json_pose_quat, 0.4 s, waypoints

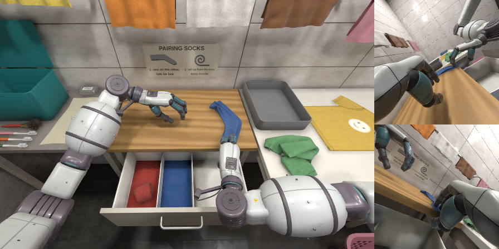R 585 -151 840, 70 -14 -70, 68 -16 72, 35, tips 21 31 153, 30 85 154, 6 86 155. L 708 47 899, 0 -50 -87, 0 87 -50, 36, tips 21 -30 153, 30 -86 154, 6 -86 154. Base. Head 0 48. Camera 208 0 1408, 67 0 -74, 0 -100 0
{"right": {"position": [0.585, -0.151, 0.840], "rotation": [0.300, 0.718, 0.576, 0.248], "gripper": 0.035, "thumb": [0.021, 0.031, 0.153], "index": [0.030, 0.085, 0.154], "middle": [0.006, 0.086, 0.155]}, "left": {"position": [0.708, 0.047, 0.899], "rotation": [0.002, -0.001, 0.966, -0.260], "gripper": 0.036, "thumb": [0.021, -0.030, 0.153], "index": [0.030, -0.086, 0.154], "middle": [0.006, -0.086, 0.154]}, "base": [0.000, 0.000, 0.000], "head": [0.000, 0.837]}

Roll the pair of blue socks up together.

{"right": {"position": [0.584, -0.151, 0.838], "rotation": [0.302, 0.718, 0.578, 0.245], "gripper": 0.033, "thumb": [0.022, 0.033, 0.152], "index": [0.030, 0.084, 0.154], "middle": [0.006, 0.085, 0.155]}, "left": {"position": [0.707, 0.046, 0.898], "thumb": [0.021, -0.029, 0.153], "middle": [0.006, -0.086, 0.155]}, "base": [-0.001, 0.000, 0.000], "head": [0.000, 0.835]}
